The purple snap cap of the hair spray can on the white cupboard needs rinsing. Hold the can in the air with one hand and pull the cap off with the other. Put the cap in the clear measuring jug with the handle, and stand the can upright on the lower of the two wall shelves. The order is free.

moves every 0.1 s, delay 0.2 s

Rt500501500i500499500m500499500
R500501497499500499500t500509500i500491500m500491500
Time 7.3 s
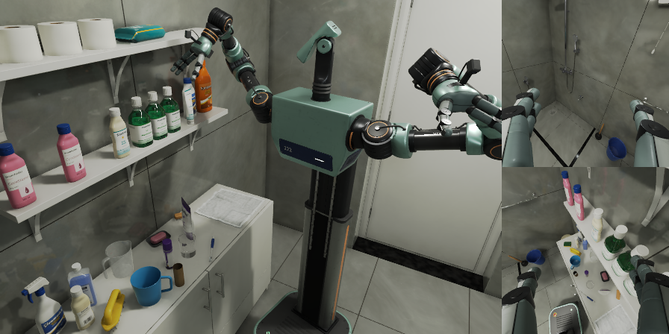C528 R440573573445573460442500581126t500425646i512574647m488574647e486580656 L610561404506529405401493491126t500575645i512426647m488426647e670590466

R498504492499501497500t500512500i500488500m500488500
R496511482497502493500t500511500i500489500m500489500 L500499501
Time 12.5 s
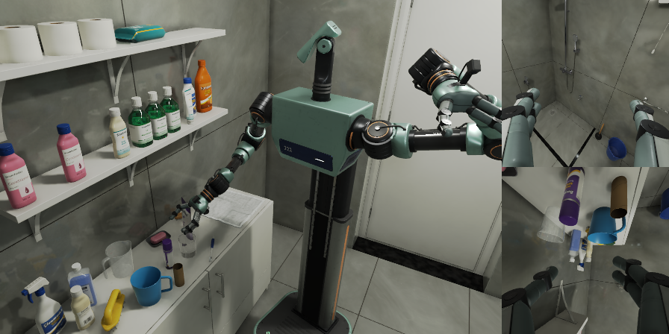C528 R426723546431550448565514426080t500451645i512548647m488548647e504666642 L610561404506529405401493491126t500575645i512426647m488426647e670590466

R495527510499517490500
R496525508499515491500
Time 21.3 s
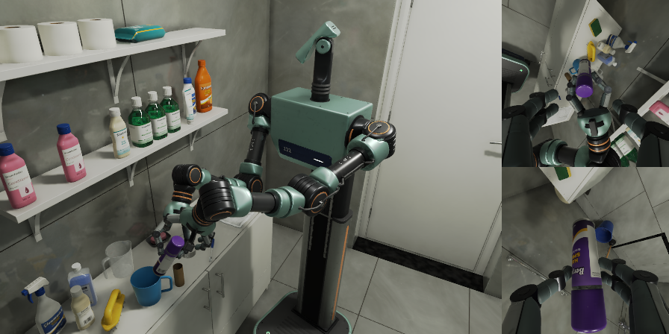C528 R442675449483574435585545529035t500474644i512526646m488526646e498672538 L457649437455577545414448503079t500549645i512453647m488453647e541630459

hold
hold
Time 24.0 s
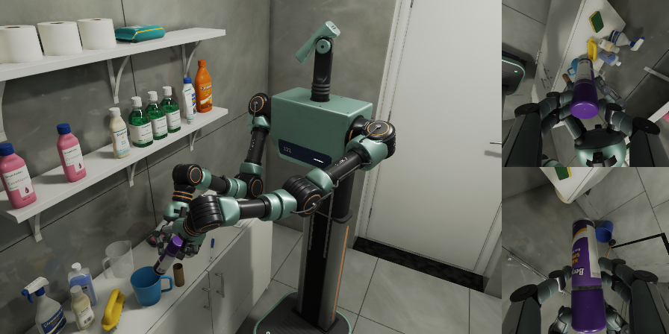C528 R442674449483574435585545529035t500474644i512526646m488526646e498672538 L449664446455577546415448504033t500525645i512476646m488475646e539635465

R499503502 L506492500
R497505502 L507490500
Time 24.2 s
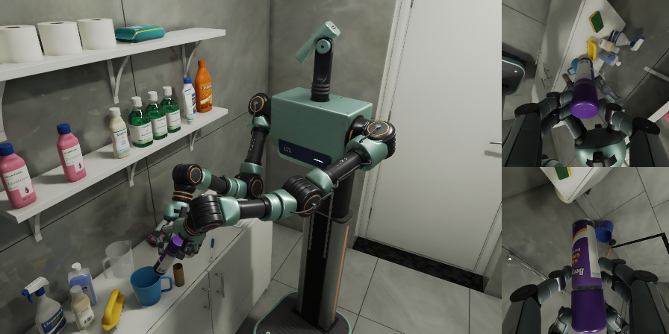C528 R442674449483574435585545529035t500474644i512526646m488526646e498672538 L449663446455577546415448504033t500525645i512476646m488475646e539635465

R496508503 L508488499
R495510503t500529487i500476492m500475492 L509485498
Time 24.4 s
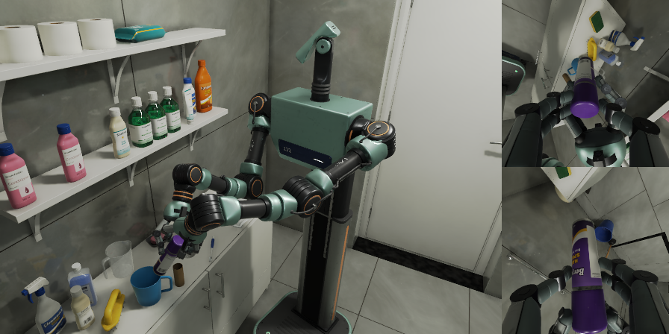C528 R442674449483574434584545529034t500474644i512526646m488526646e498672538 L450663446455577546415448504033t500526645i512476646m488475646e539636465

R498503501 L508489499
R499501501 L506491500
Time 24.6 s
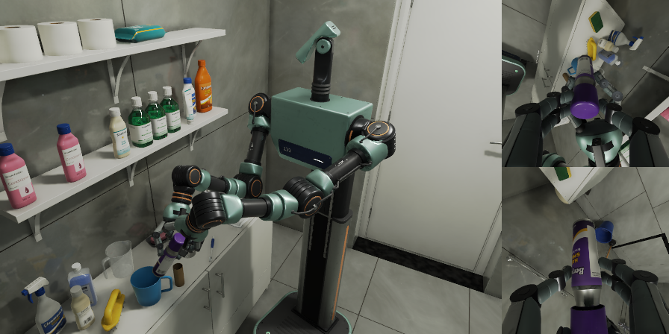C528 R441676449483574435585545529035t500474644i512526646m488526646e498672539 L451660445455577546415448504033t500526645i512476646m488475646e539636465

L505495501
L503497501
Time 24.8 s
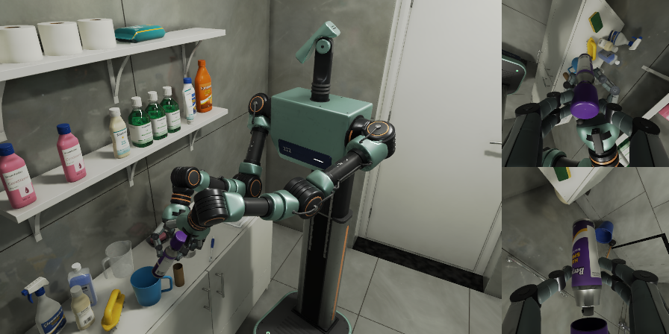C528 R441677449483574435585545529035t500474644i512526646m488526646e497672539 L452659445455577546415448504033t500526645i512476646m488475646e540637465

hold
hold
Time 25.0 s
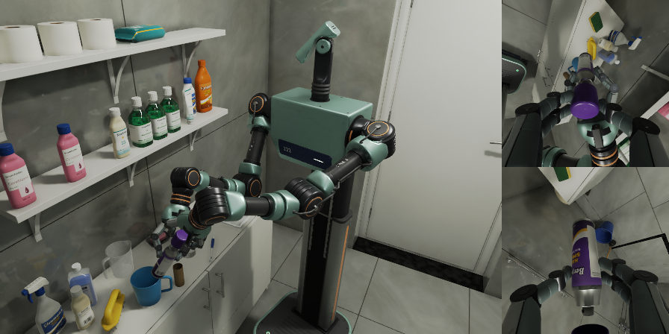C528 R440677449483574435585545529035t500474644i512526646m488526646e497672539 L453658445455577546415448504033t500526645i512476646m488475646e540637465

R500497507 L501501502502499499500
R499494514 L502503503503497497500
R496490523499503497500 L503507505504494495500
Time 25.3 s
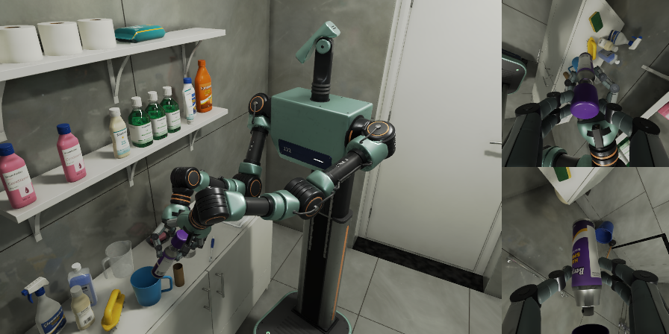C528 R440677449483574435585545529035t500474644i512526646m488526646e497672539 L453658445455577546415448504033t500526645i512476646m488475646e540637465

R494485529497507494500 L504510508506492492500
R492483529495511491500 L505514509508490490500
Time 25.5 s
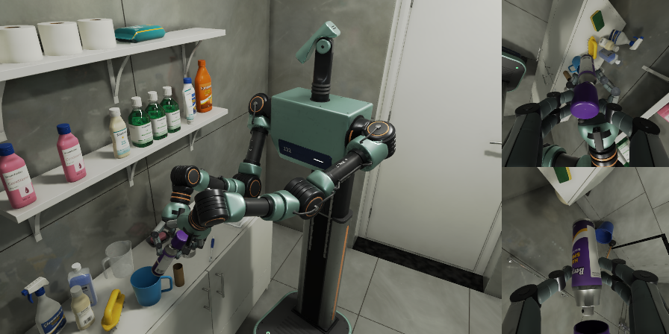C528 R440676452483574435585545529035t500474644i512526646m488526646e497673541 L453659445456576547414449501033t500526645i512476646m488475646e540637465

R492483524494513489500 L506515510509488488500
R492483517494514489500 L506516509510488488500
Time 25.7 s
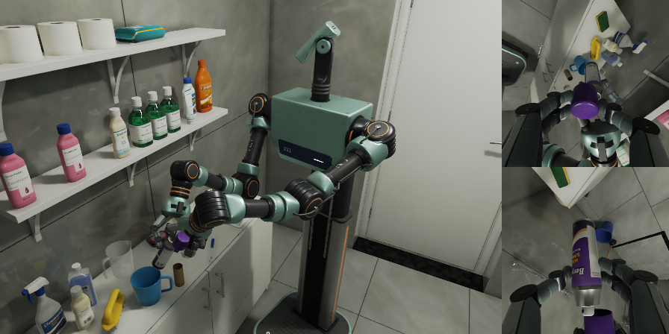C528 R439674457483574435588542524035t500474644i512526646m488526646e494675544 L454661446457577547411454494033t500526645i512476646m488475646e540638465

R493483513494515490500 L506515508509488488500
R492483511494516491500 L506516508509488488500
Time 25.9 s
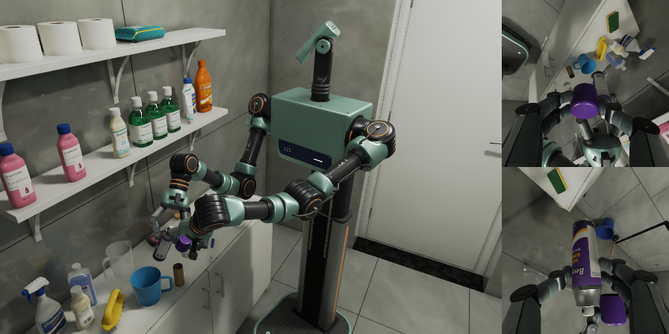C528 R437670463482572433593535514035t500474644i512526646m488526646e491676548 L454664448459577549409462483033t500526645i512476646m488475646e540639466

R491482512494517492500 L506516509509487488500
R489481512494518493500 L507516510509487488500
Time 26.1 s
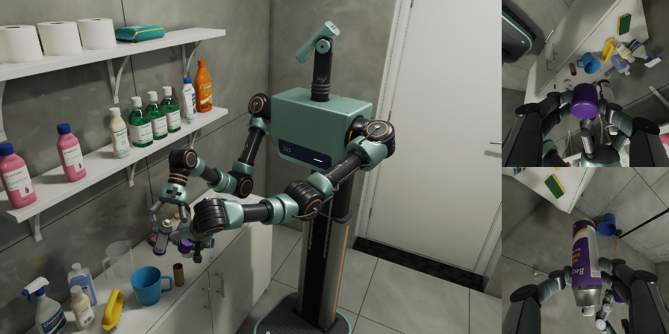C528 R435667465481571432596529502035t500474644i512526646m488526646e488676550 L455668450462577551408472473033t500526645i512476646m488475646e540640467

R488482512494518493500 L507515510509488488500
R487482512495518494500 L506515509509488488500
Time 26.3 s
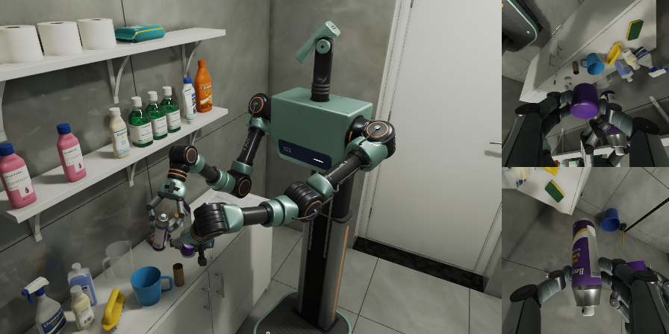C528 R432663468477569432597523490035t500474644i512526646m488526646e487676551 L456671451464577553409482463033t500526645i512476646m488475646e540642468

R486482513495518495500 L506516509509488488500
R486482513496518496500 L507516509508488488500
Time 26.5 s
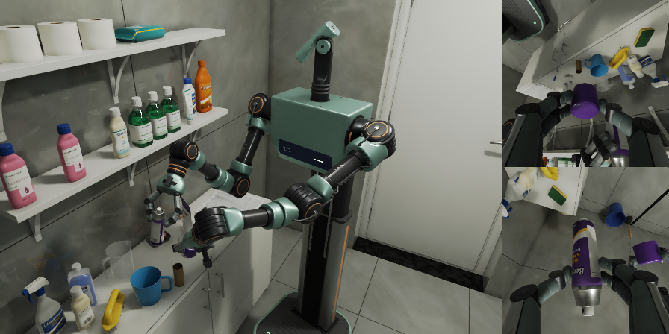C528 R430660470471567432596517476035t500474644i512526646m488526646e485676552 L457675453466576555411493454033t500526645i512476646m488475646e541644469

R485482513496518496500 L507515509508488488500
R484480514496519497500 L507515510508487488500
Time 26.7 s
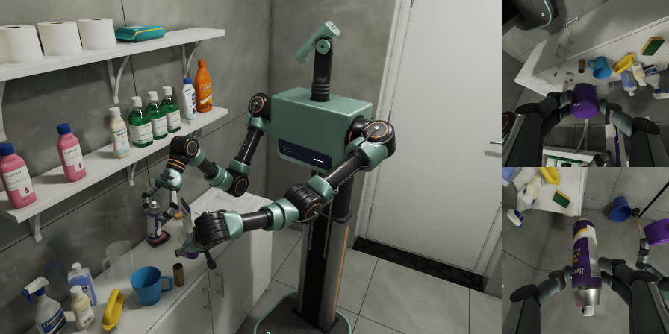C528 R426656473465566434592512463035t500474644i512526646m488526646e484675552 L458678455467576557416504446033t500526645i512476646m488475646e541645469

R483481515496520497500 L507516510509487487500
R483482516497520498500 L507515510508488488500
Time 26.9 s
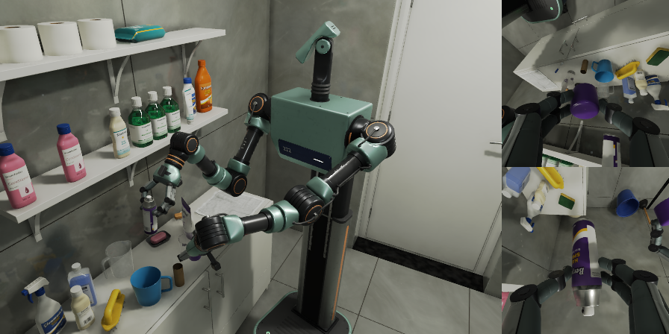C528 R423653475459566437587508451035t500474644i512526646m488526646e482674551 L459682457469575558421514440033t500526645i512476646m488475646e542647470

R482482516498519499500 L507515509508488488500
R482482517498519499500 L507515510508488488500
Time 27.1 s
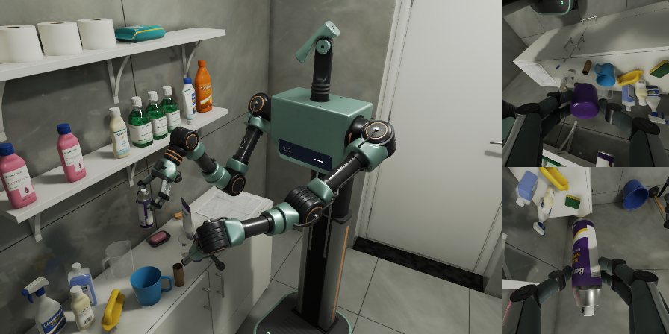C528 R419649478451565441579504439035t500474644i512526646m488526646e481673550 L460685459470574560429525434033t500526645i512476646m488475646e542648471

R482481518498520500500 L507515509509488487500
R482481519498520500500 L508516510509488487500
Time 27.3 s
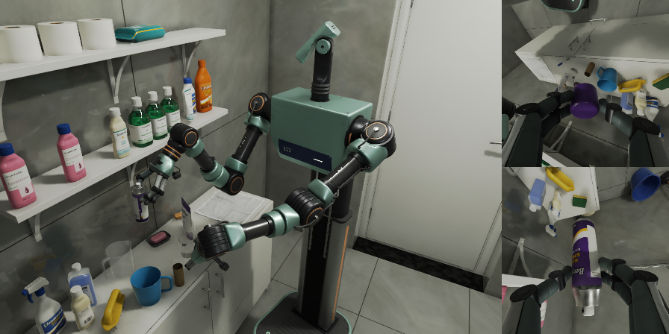C528 R415646482445565448570502429035t500474644i512526646m488526646e479671548 L461689461471573562438535430033t500526645i512476646m488475646e543650472

R482481519498520500500 L508515510508488488500
R482482519499520500500 L508515510508488488500
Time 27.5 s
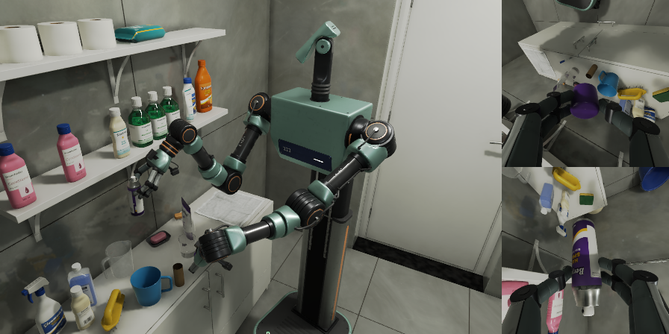C528 R410642486438564455559501420035t500474644i512526646m488526646e478669547 L463692463473572564448545427033t500526645i512476646m488475646e543651472

R482482520499520501500 L507515510508488488500
R483482520499520501500 L507516510509488487500
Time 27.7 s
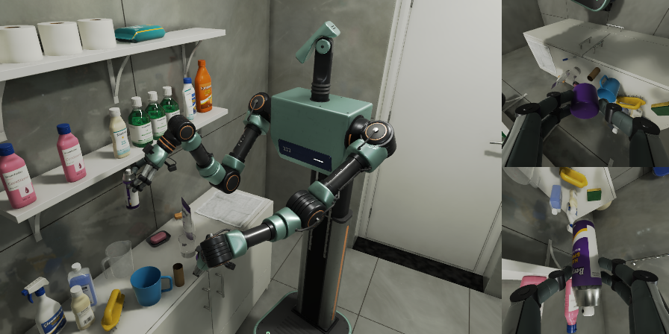C528 R406638490432564463547499412035t500474644i512526646m488526646e476666545 L464695464473570566459554426033t500526645i512476646m488475646e544653473

R483482521499520501500 L507515510509487487500
R482482521500520501500 L508514510509487488500
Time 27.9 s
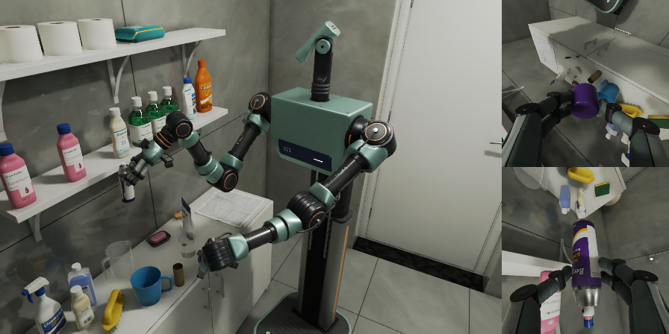C528 R402635494428563473534499406035t500474644i512526646m488526646e474664543 L465699466474569568470561427033t500526645i512476646m488475646e545655474

R482482522500520502500 L508515510508488488500
R483482523500520502500 L508515510509488488500
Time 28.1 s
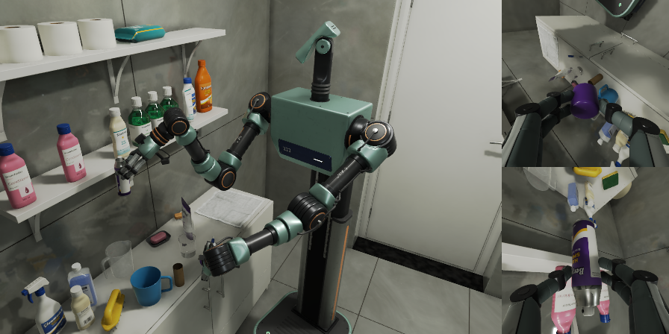C528 R398631498424563483521498402035t500474644i512526646m488526646e472661541 L466702468474566570483568429033t500526645i512476646m488475646e546656475

R483482524499519501500 L507514510509488488500
R481482527499519501500 L507513509508489488500
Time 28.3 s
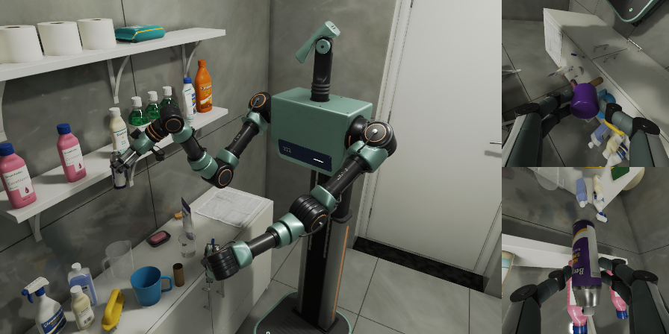C528 R393628503422562494506498400035t500474644i512526646m488526646e469657540 L467705470473564572496573432033t500526645i512476646m488475646e547659476

R479483529500519500500 L506511508507491490500
R476486530500517499500 L505508507505493493500
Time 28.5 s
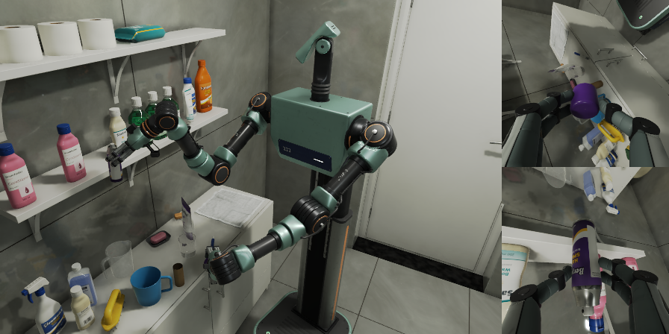C528 R390624508421562505492498400035t500474644i512526646m488526646e466653539 L468709472472562573508578438033t500526645i512476646m488475646e549661477

R476489527500513498500 L504504504503496496500
R476494521500507499500 L503501503502498498500
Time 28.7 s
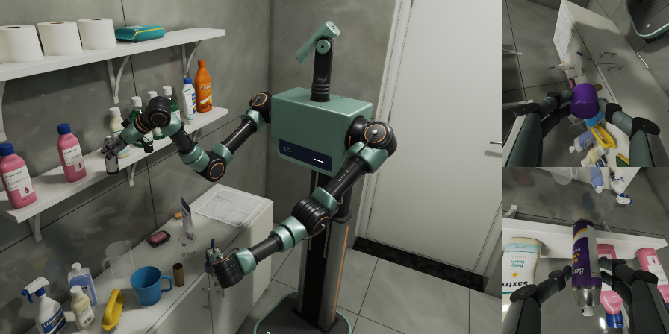C528 R385621514423561516478497402035t500474644i512526646m488526646e462649540 L469711474472560575519580443033t500526645i512476646m488475646e549662477

R478499513
R482501508 L502499501
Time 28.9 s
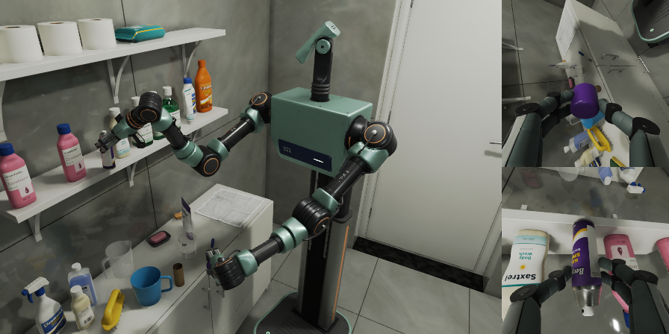C528 R379619520426563523469498405035t500474644i512526646m488526646e457645542 L470713475471559575523581445033t500526645i512476646m488475646e550663478

R488500505
R494499503
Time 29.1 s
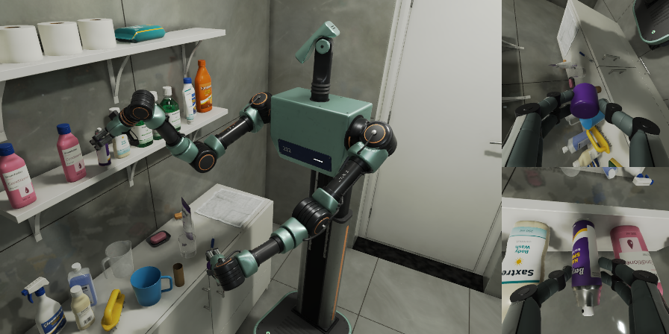C528 R374619523426563525466498406035t500474644i512526646m488526646e454643545 L470713475471559576524581446033t500526645i512476646m488475646e550663478

hold
hold
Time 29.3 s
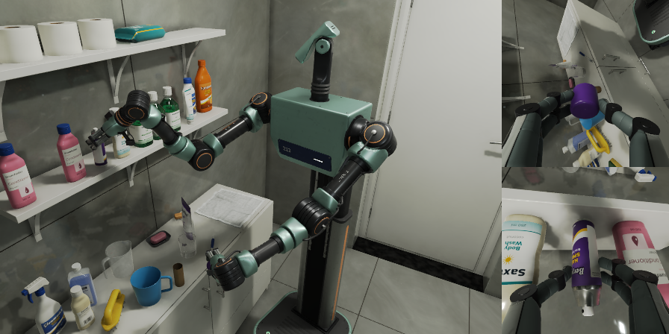C528 R371620524426563525467498406035t500474644i512526646m488526646e453642546 L470713475471559576524581446033t500526645i512476646m488475646e550663477

hold
hold
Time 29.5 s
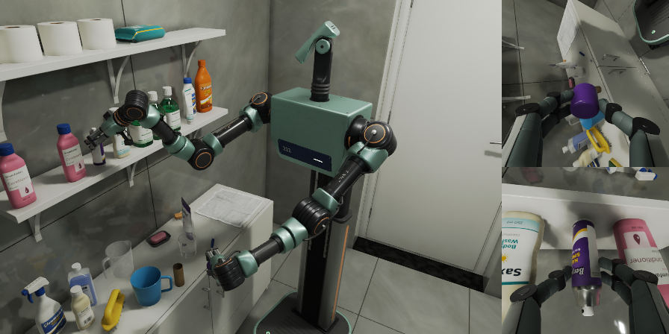C528 R370619525426563525467498406035t500474644i512526646m488526646e452642547 L470713475471559576524581446033t500526645i512476646m488475646e550663477

hold
R504499499 L502498500
hold
R503498499
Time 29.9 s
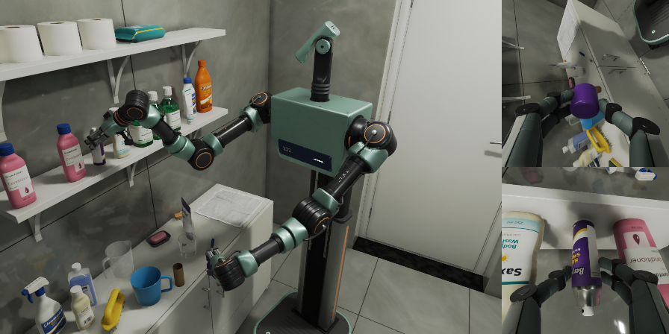C528 R370619524426563525467498406035t500474644i512526646m488526646e452642547 L470713475471559576524581446033t500526645i512476646m488475646e550663477

hold
hold
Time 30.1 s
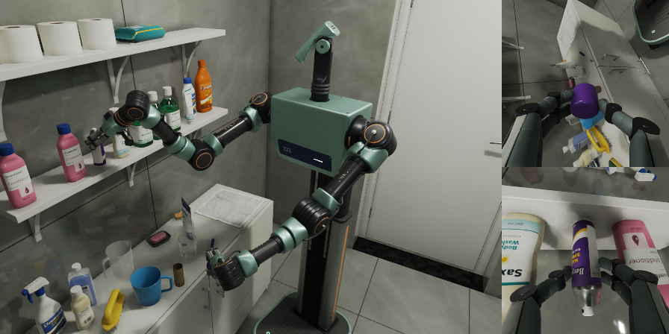C528 R370620524426563524467498406035t500474644i512526646m488526646e453642547 L470713475471559576524581446033t500526645i512476646m488475646e550663477

hold
R502501500
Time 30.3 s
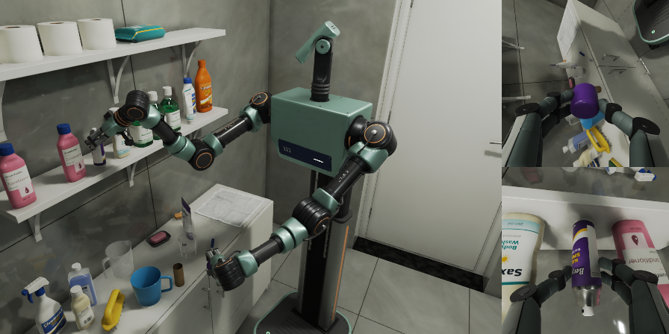C528 R370619524426563525467498406035t500474644i512526646m488526646e453642546 L470713475471559576524581446033t500526645i512476646m488475646e550663477

R502503500
R502505500
R502505500
